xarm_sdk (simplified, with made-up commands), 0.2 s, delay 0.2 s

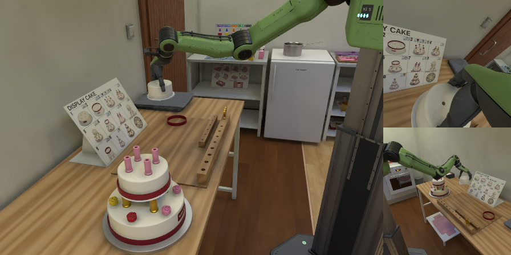R 494 -605 320, 0 -1 -100, -14 -99 1, 96, tips 14 -12 123, 21 102 125, 4 99 126, -13 97 121. Base. Camera 980 430 676, -47 -76 -44, -84 54 -3
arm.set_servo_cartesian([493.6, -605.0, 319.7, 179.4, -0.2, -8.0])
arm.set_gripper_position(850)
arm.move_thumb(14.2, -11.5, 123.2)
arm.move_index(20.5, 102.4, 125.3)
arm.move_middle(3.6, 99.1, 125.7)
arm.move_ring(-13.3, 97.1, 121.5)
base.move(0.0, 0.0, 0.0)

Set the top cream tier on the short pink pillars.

arm.set_servo_cartesian([482.7, -603.6, 324.1, 179.4, -0.8, -8.0])
arm.set_gripper_position(730)
arm.move_thumb(16.1, 34.8, 126.0)
arm.move_index(18.2, 78.9, 129.1)
arm.move_middle(4.4, 85.1, 124.8)
base.move(0.9, -0.1, 14.0)
